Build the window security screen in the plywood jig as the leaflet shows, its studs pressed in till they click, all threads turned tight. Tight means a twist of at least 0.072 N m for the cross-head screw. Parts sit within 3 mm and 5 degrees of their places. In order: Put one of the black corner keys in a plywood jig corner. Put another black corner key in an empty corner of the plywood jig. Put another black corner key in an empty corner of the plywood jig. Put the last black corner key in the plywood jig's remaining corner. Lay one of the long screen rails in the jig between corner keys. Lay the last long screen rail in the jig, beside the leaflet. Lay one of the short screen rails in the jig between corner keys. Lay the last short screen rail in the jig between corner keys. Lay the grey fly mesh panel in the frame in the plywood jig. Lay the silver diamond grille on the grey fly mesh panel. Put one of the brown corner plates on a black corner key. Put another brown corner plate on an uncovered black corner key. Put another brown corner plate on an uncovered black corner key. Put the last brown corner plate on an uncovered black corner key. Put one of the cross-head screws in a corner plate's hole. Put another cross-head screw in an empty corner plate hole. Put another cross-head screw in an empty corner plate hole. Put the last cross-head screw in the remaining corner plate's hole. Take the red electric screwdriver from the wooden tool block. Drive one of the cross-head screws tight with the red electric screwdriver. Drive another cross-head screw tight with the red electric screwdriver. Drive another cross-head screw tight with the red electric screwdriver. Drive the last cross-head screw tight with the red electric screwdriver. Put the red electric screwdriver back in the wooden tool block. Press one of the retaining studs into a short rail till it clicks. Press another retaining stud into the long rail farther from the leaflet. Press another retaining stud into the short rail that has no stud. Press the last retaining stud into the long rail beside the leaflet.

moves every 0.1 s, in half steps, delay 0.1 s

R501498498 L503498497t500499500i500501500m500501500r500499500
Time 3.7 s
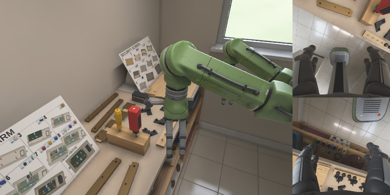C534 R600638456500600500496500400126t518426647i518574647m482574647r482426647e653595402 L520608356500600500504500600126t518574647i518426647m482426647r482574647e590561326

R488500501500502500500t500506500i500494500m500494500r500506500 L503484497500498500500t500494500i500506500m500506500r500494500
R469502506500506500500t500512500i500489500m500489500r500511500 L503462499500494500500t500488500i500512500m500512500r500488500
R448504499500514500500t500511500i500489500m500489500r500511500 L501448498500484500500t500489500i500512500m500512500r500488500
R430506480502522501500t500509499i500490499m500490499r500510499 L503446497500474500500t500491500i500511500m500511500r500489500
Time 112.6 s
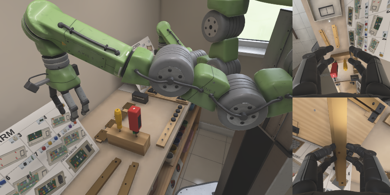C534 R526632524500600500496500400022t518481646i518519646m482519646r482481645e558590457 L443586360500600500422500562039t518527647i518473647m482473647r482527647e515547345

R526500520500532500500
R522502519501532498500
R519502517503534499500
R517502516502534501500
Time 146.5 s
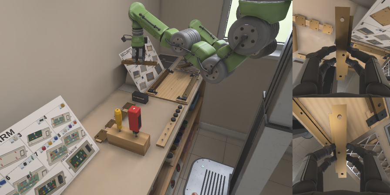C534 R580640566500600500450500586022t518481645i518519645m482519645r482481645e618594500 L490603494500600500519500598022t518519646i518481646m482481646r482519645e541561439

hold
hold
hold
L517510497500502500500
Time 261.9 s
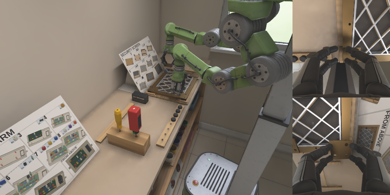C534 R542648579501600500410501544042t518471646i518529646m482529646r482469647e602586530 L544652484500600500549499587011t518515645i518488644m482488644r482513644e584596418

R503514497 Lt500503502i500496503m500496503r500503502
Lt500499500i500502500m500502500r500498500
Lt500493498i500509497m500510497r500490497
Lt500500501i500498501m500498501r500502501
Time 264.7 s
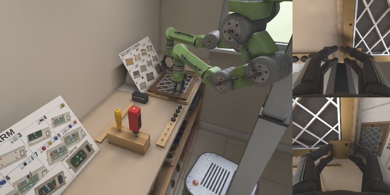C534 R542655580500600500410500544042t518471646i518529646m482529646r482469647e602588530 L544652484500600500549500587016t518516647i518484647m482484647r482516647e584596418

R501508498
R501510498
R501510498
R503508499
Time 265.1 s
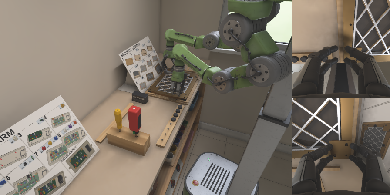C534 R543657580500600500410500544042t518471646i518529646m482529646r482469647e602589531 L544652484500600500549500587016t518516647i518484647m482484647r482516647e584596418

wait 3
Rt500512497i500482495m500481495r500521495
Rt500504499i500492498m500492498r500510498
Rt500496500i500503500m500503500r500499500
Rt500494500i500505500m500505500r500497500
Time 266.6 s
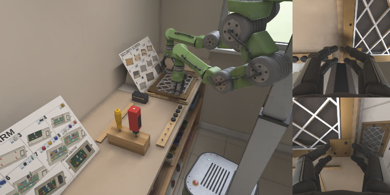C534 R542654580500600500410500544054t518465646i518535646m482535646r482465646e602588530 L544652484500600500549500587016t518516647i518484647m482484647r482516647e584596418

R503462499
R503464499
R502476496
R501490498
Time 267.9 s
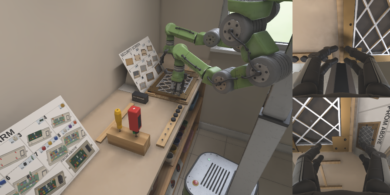C534 R542647580500600500410500544124t518430648i518570648m482570648r482429648e602585530 L544652484500600500549500587016t518516647i518484647m482484647r482516647e584596418

Rt500493498
hold
Rt500499500i500501500m500501500
Rt500501500 Lt500503501i500497501m500497501r500503501
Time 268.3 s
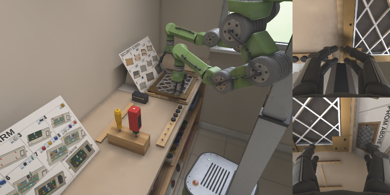C534 R542647580500600500410500544126t518425647i518574646m482574646r482426647e602585530 L544652484500600500549500587016t518516647i518484647m482484647r482516647e584596418

Lt500517504i500483504m500483504r500517504
Lt500534505i500464505m500464505r500536505
Lt500544501i500455501m500450500r500550500
Lt500540496i500458496m500461497r500539497
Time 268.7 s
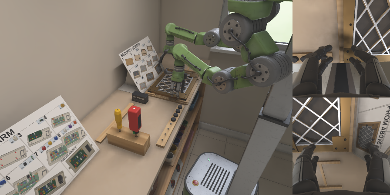C534 R542647580500600500410500544126t518426647i518574647m482574647r482426647e602585530 L544652484500600500549500587080t518548652i518452652m482452652r482548652e584596418

Lm500474494r500526494
Lt500512496i500487496
hold
Lt500502499
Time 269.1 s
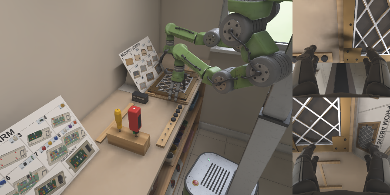C534 R542647580500600500410500544126t518426647i518574647m482574647r482426647e602585530 L544652484500600500549500587126t518573647i518427647m482427647r482573647e584596418

hold
R500492491500498500500t500505500i500495500m500495500r500505500e499488497 Lt500490500i500505500m500505500r500495500e498488504
R493482477500492500500t500511500i500489500m500489500r500511500 Lt500487500i500510500m500511500r500489500
R485476460500484500500t500512500i500488500m500488500r500512500 Lt500488500i500511500m500512500r500488500
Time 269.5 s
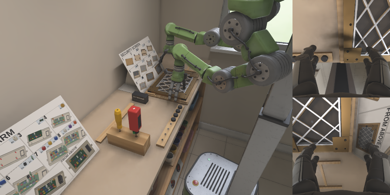C534 R542645578500600500409500542121t518431647i518569647m482568647r482432647e602583529 L544651484500600500549500587118t518565647i518432647m482432647r482568647e584594418

R479478440500476500500t500510500i500489500m500489500r500511500 Lt500492500i500510500m500511500r500489500
R472478426500470500500t500507500i500489500m500489500r500511500 Lt500494500i500510500m500511500r500488500
R469482418500468500500t500505500i500489500m500489500r500511500 Li500510500m500512500r500488500
R468486415500466500500t500505500i500489500m500489500r500511500 Lt500496500i500510500m500511500r500488500
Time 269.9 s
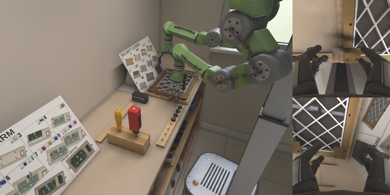C534 R536641563500600501402500522095t518443647i518554647m482554647r482446647e601583522 L544652484500600500549500587096t518556647i518445647m482446647r482553647e584595418

R466488415498466499500t500506499i500489498m500489498r500511498 Lt500494500i500510500m500512498r500488497
R468490415498466499500t500507500i500489494m500489494r500511494 Lt500493500i500511497m500512493r500488492
R468490415500466500500t500508500i500488489m500488489r500512489 Lt500492500i500511493m500512488r500487487
R471492419500468500500t500509498i500487486m500487486r500512486 Lt500492498i500512487m500512486r500488487
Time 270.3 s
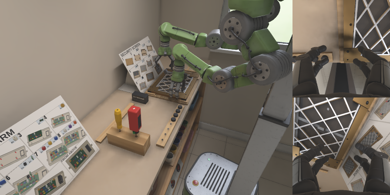C534 R528639545500600501400500496072t518451647i518539641m482539641r482461641e599583514 L544652484500600500549500587074t518548647i518459644m482462640r482537639e584595418

R475492429497472501500t500509494i500489489m500489489r500511489 Lt500491494i500511486m500510490r500490491
R479494444497478501500t500509491i500490494m500490494r500510494 Lt500491491i500510490m500510495r500490496
R485494460498484499500t500509488i500490498m500491498r500510498e488504488 Lt500491488i500510496m500510499r500491499e499498502
R494496475500490500500t500511490i500488500m500488500r500512500e493502492 Lt500489489i500510499m500512500r500489500
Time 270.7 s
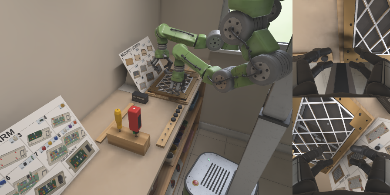C534 R523638532500600500402500479046t518464637i518526631m482526631r482474631e597583509 L544652484500600500549500587048t518536638i518472631m482475631r482524631e584594418

R498496490t500510493i500493500m500493500r500507500e497498497 Lt500491493i500512500m500505500r500495500
Rt500508497i500495500m500495500r500505500e497498501 Lt500492497i500505500m500505500r500495500
Rt500507499i500497500m500497500r500503500 Lt500493499i500505500m500503500r500497500
Rt500507500 Lt500492500i500503500
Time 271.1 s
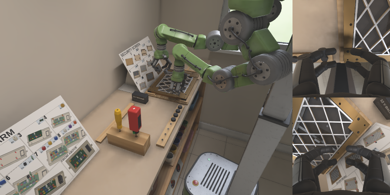C534 R523637531500600501403500477026t518475631i518518631m482518631r482482631e597583509 L544652484500600500549500587028t518525631i518481631m482482631r482517631e584594418

Rm500498500 Lt500495500
Rt500505500 Lt500495500
Rt500502500 Lt500495500 B495503505
Rt500503498i500495498m500495498r500505498 Lt500498499i500504498m500504498r500496498 B484510518
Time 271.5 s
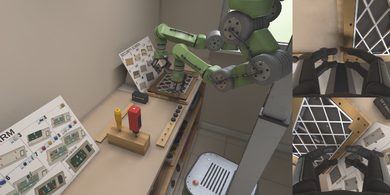C534 R523638531500600500403500477019t518481631i518516631m482516631r482484631e597583508 L544652483500600500548500588018t518518631i518484631m482484631r482516631e584594417

R504498495500500500500t500503500i500499500m500499500r500501500 Lt500499500i500500499m500501500r500499500 B471518533
Rt500502500i500501500m500501500r500499500 Lt500499500i500499500m500499500r500501500 B460523544
Ri500502501r500498501 Li500498501m500498501r500502501 B455526548
B457526547
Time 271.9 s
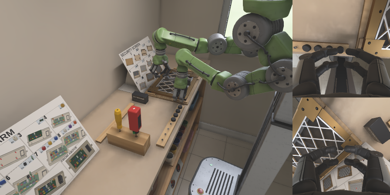C534 R520637500500600500406500465016t518484631i518516630m482515630r482484630e597583487 L547652456500600500537500593016t518516631i518484630m482484630r482516630e595594394

B465521539
R497504512 B477513526
B490506512
B492508511
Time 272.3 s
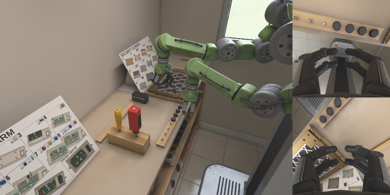C534 R521636477500600501409500458016t518484630i518516631m482516630r482484631e597583472 L552651435500600501529499596016t518516631i518484631m482484631r482516631e603594380

B483517523
B472527539
B464534548
B462536551
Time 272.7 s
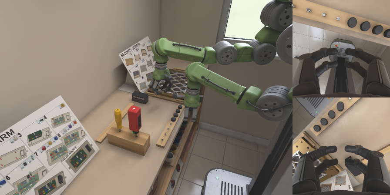C534 R519638453500600499414500449016t518484630i518516631m482516630r482484631e597583453 L553652415500600500520500598016t518516631i518484631m482484631r482516631e613594362

B465533545
B474525535
B487513518
hold
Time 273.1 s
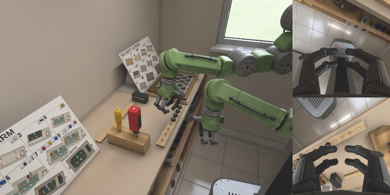C534 R524636422499600501420500440016t518484630i518516631m482516630r482484631e599583433 L562651388499600501509499600016t518516631i518484631m482484631r482516631e623594345

L492504518496500498500
hold
hold
hold
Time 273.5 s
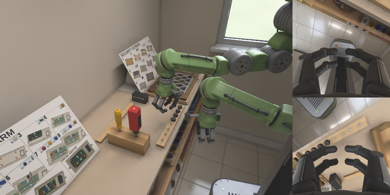C534 R521638426500600500420500440016t518484630i518516631m482516630r482484631e598583434 L560652391501600499509501600016t518516631i518484631m482484631r482516631e623594345

hold
hold
L498500505
hold
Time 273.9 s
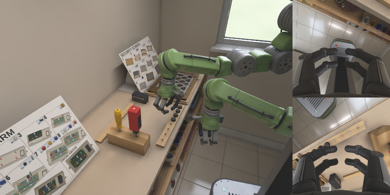C534 R522637423500600500420500440016t518484630i518516631m482516630r482484631e598583433 L561652389500600500509500600016t518516631i518484631m482484631r482516631e623594345

hold
R503510499
R504528495 L506498496
R504552495
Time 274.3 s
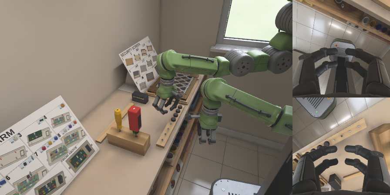C534 R522641424500600500420500440016t518484630i518516631m482516630r482484631e598584433 L561652390500600500509500600016t518516631i518484631m482484631r482516631e623594345

R502572496
R500578500
R501574503
R501560503
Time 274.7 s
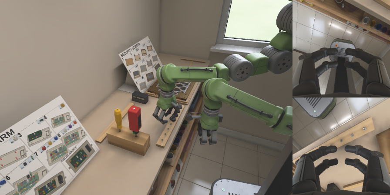C534 R522657424501600500420501440016t518484630i518516631m482516630r482484631e598590433 L561652390500600500509500600016t518516631i518484631m482484631r482516631e623594345

R502540501
R503520499499500502500
hold
R503500499
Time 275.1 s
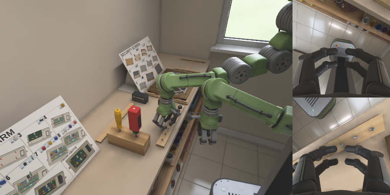C534 R522662424500600500420500440016t518484630i518516631m482516630r482484631e598593433 L561652390500600500509500600016t518516631i518484631m482484631r482516631e623594345

hold
hold
hold
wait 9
R503506497
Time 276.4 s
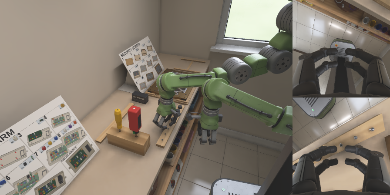C534 R522663424500600500420500440016t518484630i518516631m482516630r482484631e598593433 L561652390500600500509500600016t518516631i518484631m482484631r482516631e623594345

R504512495
R503512497500498500500
R503508499
R503504499
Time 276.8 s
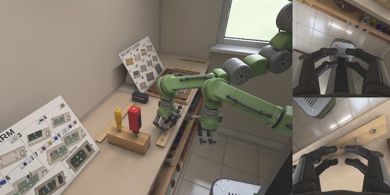C534 R522665423500600500420500439016t518484630i518516631m482516630r482484631e598594433 L561652390500600500509500600016t518516631i518484631m482484631r482516631e623594345

hold
hold
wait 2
Rt500505500i500495500m500495500r500505500
hold
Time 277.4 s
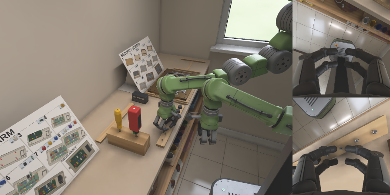C534 R522665423500600500420500439014t518485630i518515631m482515630r482485631e598594433 L561652390500600500509500600016t518516631i518484631m482484631r482516631e623594345

Rt500505500i500495500m500495500r500505500
Rt500504500i500495500m500495500r500505500
Rt500503500i500495500m500495500r500505500
Rt500498500i500499500m500495500r500505500
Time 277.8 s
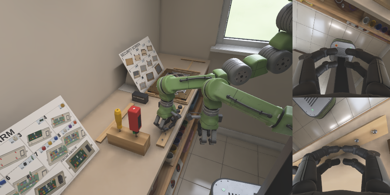C534 R522665423500600500420500439004t518490631i518510631m482509631r482491631e598594433 L561652390500600500509500600016t518516631i518484631m482484631r482516631e623594345

R502500501i500500499m500495500r500505500
Rt500502498i500496497m500498498r500502498
Rt500505498i500494497m500496497r500504497
Ri500494497r500504496
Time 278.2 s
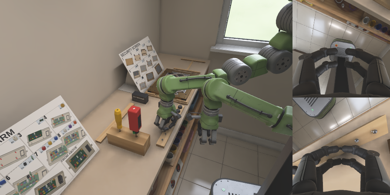C534 R522665423500600500420500439003t518489630i518509630m482507630r482494630e598594433 L561652390500600500509500600016t518516631i518484631m482484631r482516631e623594345

Ri500494497
Ri500493497
Rm500496498r500504498
hold
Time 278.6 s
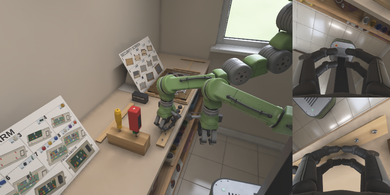C534 R522665423500600500420500439003t518490630i518509631m482506630r482494630e598594433 L561652390500600500509500600016t518516631i518484631m482484631r482516631e623594345

hold
R502494501
R502486501
R503478499
R504472502
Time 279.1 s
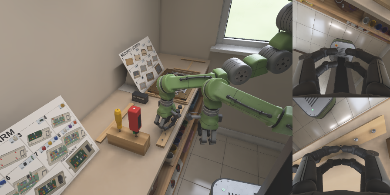C534 R522663423500600500420500439003t518489631i518508631m482506630r482494630e598593433 L561652390500600500509500600016t518516631i518484631m482484631r482516631e623594345

R510460518500504500500
R520454538500506500500
R534458561500508500500
R546466584500510500500
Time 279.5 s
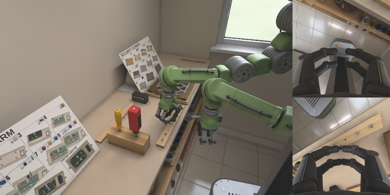C534 R526654431499600500418499443003t518489631i518508631m482506630r482494630e603592436 L561652390500600500509500600016t518516631i518484631m482484631r482516631e623594345

R550476595501512498500
R551482595501514498500
R550486595501514498500e537508530
R551490597501514498500e533510528
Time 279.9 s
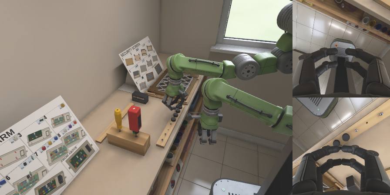C534 R536650451499600500413499451003t518489631i518508631m482506630r482494630e613593443 L561652390500600500509500600016t518516631i518484631m482484631r482516631e623594345

R551492597501514498500e532508527
R551494595501514498500
R551498597501514498500
R551502595501512498500
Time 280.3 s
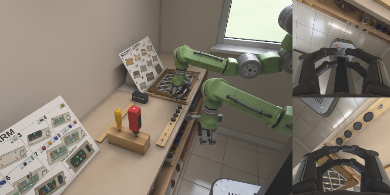C534 R547649472500600499408499460003t518489631i518508631m482506630r482494630e620594449 L561652390500600500509500600016t518516631i518484631m482484631r482516631e623594345

R547506587500512500500
R540510573502510501500
R527518547503506499500
R514522522
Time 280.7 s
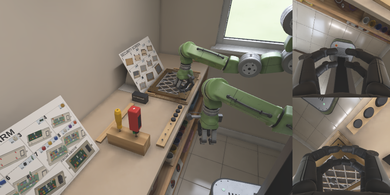C534 R555651488500600499406499467003t518489631i518508631m482506630r482494630e623596453 L561652390500600500509500600016t518516631i518484631m482484631r482516631e623594345

R506514507
hold
R501498498502502501500
hold
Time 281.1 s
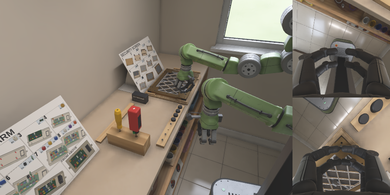C534 R555653489500600500405500468003t518489631i518508631m482506630r482494630e623597453 L561652390500600500509500600016t518516631i518484631m482484631r482516631e623594345

R501498498500500500500
hold
hold
hold
hold
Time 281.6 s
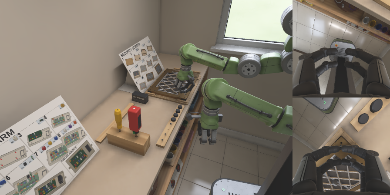C534 R555653489500600500406500467003t518489631i518508631m482506630r482494630e623597453 L561652390500600500509500600016t518516631i518484631m482484631r482516631e623594345

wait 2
R501508498
R501516498
R501518498
R501514498
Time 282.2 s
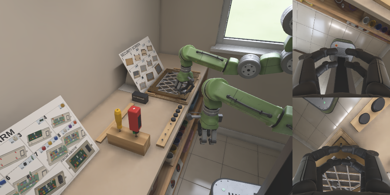C534 R555656489500600500406500467003t518489631i518508631m482506630r482494630e623598453 L561652390500600500509500600016t518516631i518484631m482484631r482516631e623594345

hold
hold
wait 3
R503500499
hold
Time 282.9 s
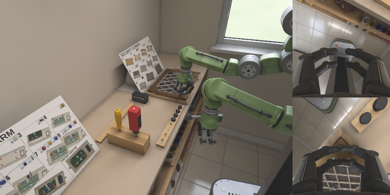C534 R555657489500600500406500467003t518489631i518508631m482506630r482494630e623598453 L561652390500600500509500600016t518516631i518484631m482484631r482516631e623594345

hold
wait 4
R501500498
R501502498
R503504499
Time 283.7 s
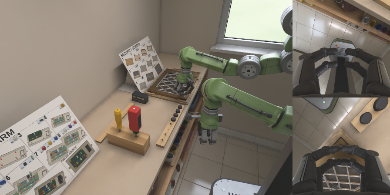C534 R555658489500600500406500467003t518489631i518508631m482506630r482494630e623598453 L561652390500600500509500600016t518516631i518484631m482484631r482516631e623594345

R503502499
hold
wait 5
R501494498
R501488498
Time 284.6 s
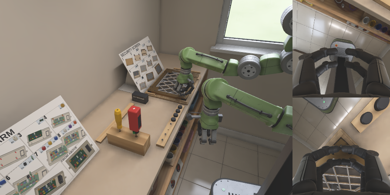C534 R555658489500600500405500467003t518489631i518508631m482506630r482494630e623598453 L561652390500600500509500600016t518516631i518484631m482484631r482516631e623594345

R503486499
R503486499
R501486498
R501486498
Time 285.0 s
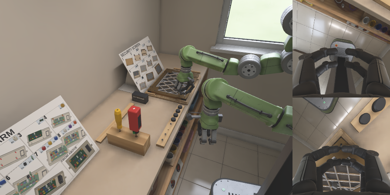C534 R555655489500600500406500467003t518489631i518508631m482506630r482494630e623597453 L561652390500600500509500600016t518516631i518484631m482484631r482516631e623594345

hold
R502496501
hold
hold
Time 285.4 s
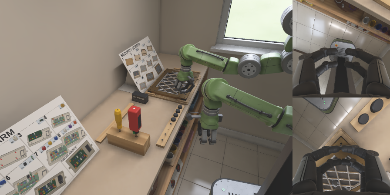C534 R555654489500600500406500467003t518489631i518508631m482506630r482494630e623597453 L561652390500600500509500600016t518516631i518484631m482484631r482516631e623594345

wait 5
R501506498
R501512498
R501514498
R501510498
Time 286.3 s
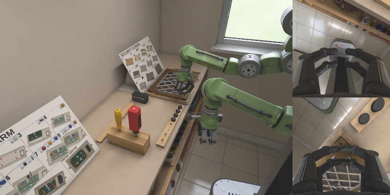C534 R555656489500600500406500467003t518489631i518508631m482506630r482494630e623598453 L561652390500600500509500600016t518516631i518484631m482484631r482516631e623594345

R503506497
hold
hold
hold
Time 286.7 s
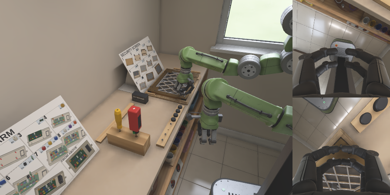C534 R555657489500600500406500467003t518489631i518508631m482506630r482494630e623598453 L561652390500600500509500600016t518516631i518484631m482484631r482516631e623594345

hold
R500498500
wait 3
R503500499
R502500501
